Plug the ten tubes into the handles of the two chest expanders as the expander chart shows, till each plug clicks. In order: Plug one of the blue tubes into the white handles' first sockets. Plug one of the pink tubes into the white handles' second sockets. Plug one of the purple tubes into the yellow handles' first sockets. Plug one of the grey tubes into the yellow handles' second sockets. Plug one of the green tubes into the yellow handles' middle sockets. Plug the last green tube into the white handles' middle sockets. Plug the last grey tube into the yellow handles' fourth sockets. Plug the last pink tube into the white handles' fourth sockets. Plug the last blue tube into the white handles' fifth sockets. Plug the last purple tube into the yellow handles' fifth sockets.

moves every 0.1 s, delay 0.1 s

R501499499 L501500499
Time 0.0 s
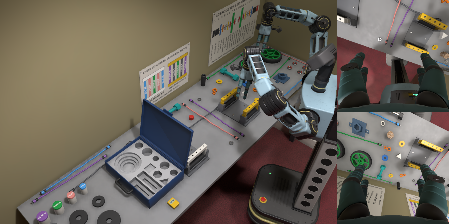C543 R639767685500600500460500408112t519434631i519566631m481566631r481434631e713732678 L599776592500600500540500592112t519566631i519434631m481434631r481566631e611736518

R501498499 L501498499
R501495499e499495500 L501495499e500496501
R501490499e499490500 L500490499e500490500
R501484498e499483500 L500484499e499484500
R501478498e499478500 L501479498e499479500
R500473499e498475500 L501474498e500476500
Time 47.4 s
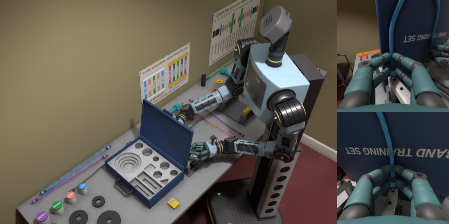C543 R496823550447504415415500553001t519491632i519509632m481512630r481488630e592788613 L527823521404495471471507595001t519506632i519489632m481489631r481512630e631786497

R502506500 L501506500500500499500
R501505500501500499500
hold
hold
hold
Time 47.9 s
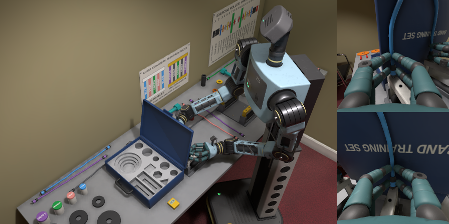C543 R497825550447504415415500553001t519491632i519509632m481512630r481488630e592788613 L527825522404495471471507595001t519506632i519489632m481489631r481513630e630786497

R501506500 L501506499
R501508501501500499500 L501508499501500498500
R501510501502500499500 L501509499
R501510500 L500510499
R501510500
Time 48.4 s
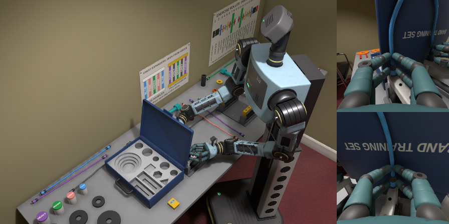C543 R497826550447504415415500553001t519491632i519509632m481512630r481488630e591788612 L527826522404495471471506595001t519506632i519489632m481489631r481513630e629787497

hold
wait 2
R500505500
Rt500528482i500462471 L501504499t500472482r500464476
R501503500501500499500t500520488i500471481m500472484r500527485 L501503499500500499500t500481488i500532480m500528483r500472484
R501502500500500500500t500504496i500492494m500491495r500509496 L501501499t500498496i500511493m500509495r500491495
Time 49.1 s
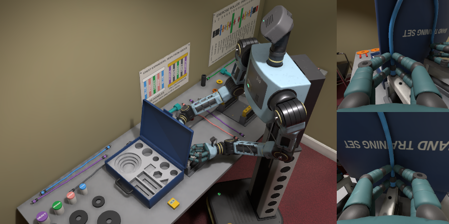C543 R497826550447505415415500553001t519491632i519509632m481512630r481488630e591788612 L527826522404496471471506595001t519506632i519489632m481489631r481512630e629787498

R501501499t500492499i500508499m500505500r500495501 L501501499500499500500t500511499i500494498m500494500r500505500
R501500499t500490500i500511500m500507501r500493501 L501500499t500513500i500492499m500492501r500506501
R501500500t500490501i500512500m500507501r500492501 L502500500t500513501i500490500m500492501r500506501
R502498502t500495501i500507501r500495501 L504499500500500500500t500505501i500494501m500495501r500505501
R506497507t500499500i500502500m500501500r500498500e505498509 L510498502i500498500m500499500r500504500
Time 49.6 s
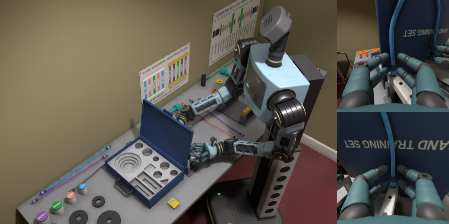C543 R497827550447504415415500553017t519483631i519516631m481517631r481483631e592788612 L527826522405496470470506595017t519517631i519484631m481483631r481517631e629787498

R510495513t500495500i500506500m500506500r500494500 L516497504i500499500m500499500r500504500
R513493521501500500500t500493500i500507500m500508500r500492500 L524495508500502500500r500501500
R515492526502499500500m500507500 L528493510500504500500r500499500
R513493526504498500500 L527493511501507500500
R509495524507496500500 L522494512502511499500
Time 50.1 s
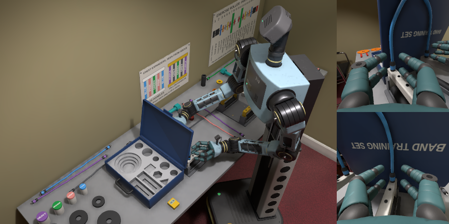C543 R501824557447506415415499553036t519474631i519526631m481526631r481474631e596787619 L534825524404497473472506596024t519520632i519480631m481480631r481522631e635785497

R503497520510495499500 L515496511502516498500
R499499517512493499500 L509496511502519498500
R497500515514493499500 L505496511502521498500e505499464
R496501514514492499500 L505496512502522497500
R496501514515492499500 L505496512502522497500
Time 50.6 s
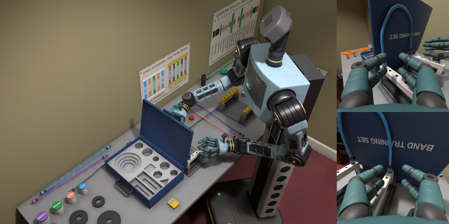C543 R502824566454519413411493545038t519473631i519527631m481528631r481472631e596783630 L541823530400500495495504600024t519520632i519480631m481480631r481520631e642784487

R496501515515493499500 L505495512503522497500
R497500515515493499500 L504495511503522498500
R496500515514493499500 L504496511503523498500
R497500513514492499500 L504496512502523498500
R496500513514492499500 L504496511502522497500
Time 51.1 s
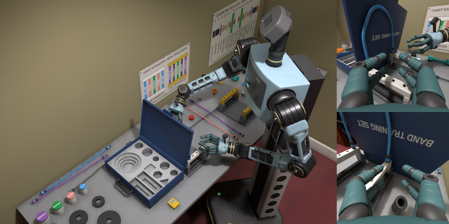C543 R501825573465539415406485532038t519473631i519527631m481528631r481472631e589777640 L542821537404504529529499596024t519520632i519480631m481480631r481520631e641783471

R497501512514493498500e482484516 L503496510502521497500
R497501512512494499500 L503497509502518498500
R498500509509496499500 L503498507502514498500
R499500506506497500500 L502499504501510499500
hold
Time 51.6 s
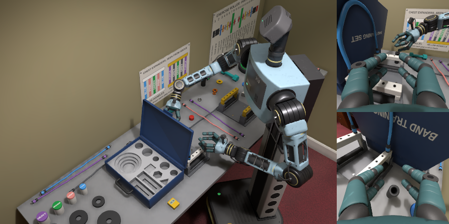C543 R499825578473555421404482520038t519473631i519527631m481528631r481472631e582771646 L544819542417506555555495584024t519520632i519480631m481480631r481520631e632782459

L501499501
L501499500
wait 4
R501499499
hold
hold
B497498500
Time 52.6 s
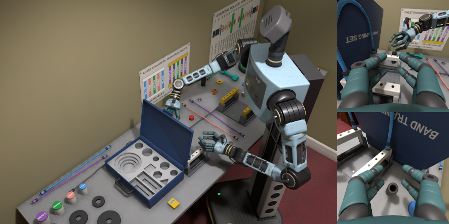C543 R499825579474557422403481518038t519473631i519527631m481528631r481472631e581770646 L544819543419506559559494581024t519520632i519480631m481480631r481520631e630781456

B489492501
B478483503
R504498502500500500500 B468474505
R505498504 B460468506
B455464506
